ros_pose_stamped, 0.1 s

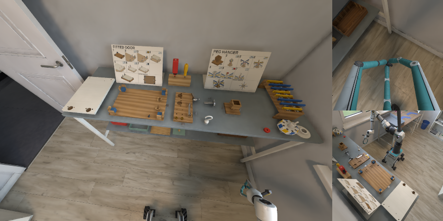R 465 -576 563, 35 -30 -89, -94 -7 -35, 9, tips 0 -9 198, 11 4 199, -12 4 199. Base. Camera 429 -5 1540, 57 4 -82, 6 -100 -1
pose: {position: {x: 0.4650, y: -0.5758, z: 0.5628}, orientation: {x: -0.690, y: 0.683, z: -0.238, w: 0.017}}
gripper: {position: 0.0092}
thumb: {thumb_x: 0.0000, thumb_y: -0.0088, thumb_z: 0.1980}
index: {index_x: 0.0108, index_y: 0.0036, index_z: 0.1990}
middle: {middle_x: -0.0119, middle_y: 0.0045, middle_z: 0.1991}
base: {forward: 0.0000, left: 0.0000, turn_left: 0.000}

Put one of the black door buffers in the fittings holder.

pose: {position: {x: 0.4710, y: -0.5790, z: 0.5715}, orientation: {x: -0.691, y: 0.680, z: -0.245, w: 0.018}}
gripper: {position: 0.0000}
thumb: {thumb_x: 0.0000, thumb_y: -0.0085, thumb_z: 0.1976}
index: {index_x: 0.0055, index_y: 0.0029, index_z: 0.1973}
middle: {middle_x: -0.0065, middle_y: 0.0032, middle_z: 0.1974}
base: {forward: 0.0001, left: 0.0000, turn_left: 0.000}
